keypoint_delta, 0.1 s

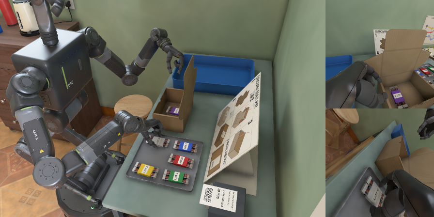R -68 809 770, 42 89 -15, 31 1 95, 33, tips 15 14 124, 15 80 125, 6 43 74, -10 40 66, -21 39 59. L 26 659 1094, -10 74 -67, -95 14 30, 15, tips 15 -26 125, 15 -68 125, 6 -44 74, -10 -40 66, -21 -39 60. Base. Camera 1617, -3 63 77, 100 5 0

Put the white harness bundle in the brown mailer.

R499510500500500495502500504t500498500i500502500m500501500r500500501l500500501 L500500500504499499496500501t500500500i499500500m500500500r500500500l500500500 B500500500
